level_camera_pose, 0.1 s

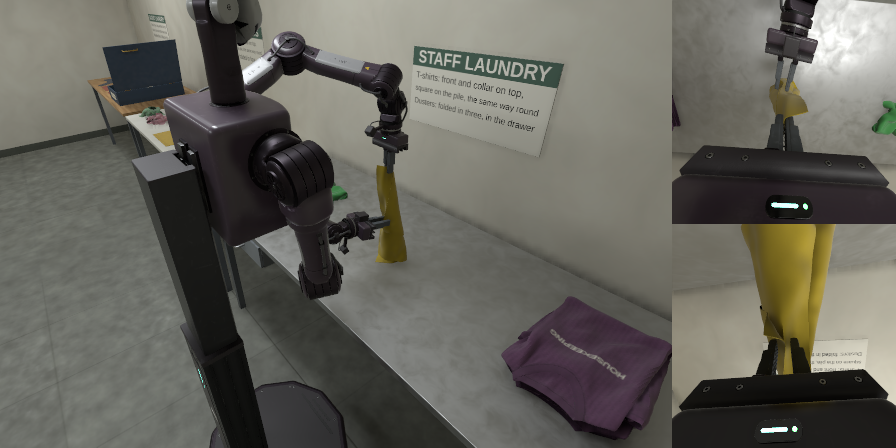R 138 694 1101, 86 14 48, -49 0 87, 18. L 149 508 1116, 0 100 0, -60 0 80, 2. Base. Camera 1693, -2 54 84, 100 4 0
R534674525586514548451500587018 L537627529500600500440500580002 B500500500

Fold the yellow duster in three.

R533674524586514548451500587035 L537627529500600500440500580004
